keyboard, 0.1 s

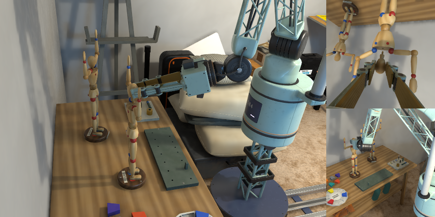R -53 463 914, -94 33 5, -6 0 -100, 34. Camera 889, 3 50 86, 100 -7 0

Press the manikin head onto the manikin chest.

> f3 x34
